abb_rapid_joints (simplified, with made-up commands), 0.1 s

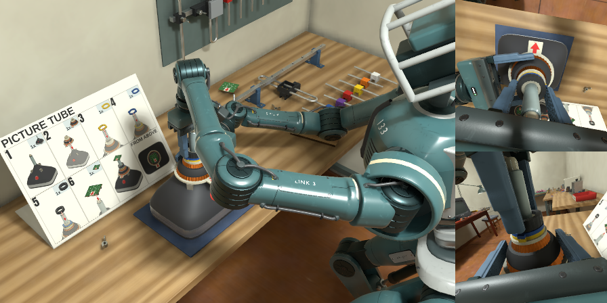R joints 51 0 -41 67 -76 54 -66, 535 167 921, 1 100 -8, 100 -1 1, 84. L joints 102 31 -85 77 -83 102 -153, 536 168 971, 1 0 -100, 34 94 0, 49. Torso joints 274. Base. Camera -1 1006 1759, 36 -69 -63, -89 -46 -1
T_ROB_R: MoveAbsJ [51.2,0.2,-41.4,66.7,-75.9,54.1,-66.0], v10, fine, tool0;
T_ROB_R: g_MoveTo 84.3;
T_ROB_L: MoveAbsJ [102.0,30.6,-85.2,76.5,-82.8,102.3,-152.5], v10, fine, tool0;
T_ROB_L: g_MoveTo 49.1;
Set_torso [274.4];
Set_base [0.0,0.0,0.0];

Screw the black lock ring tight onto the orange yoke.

T_ROB_R: MoveAbsJ [51.2,0.1,-41.7,66.2,-76.2,54.3,-66.0], v50, fine, tool0;
T_ROB_R: g_MoveTo 81.7;
T_ROB_L: MoveAbsJ [102.1,30.5,-85.2,76.4,-82.8,102.4,-152.5], v10, fine, tool0;
T_ROB_L: g_MoveTo 46.2;
Set_base [-0.2,-0.2,0.0];
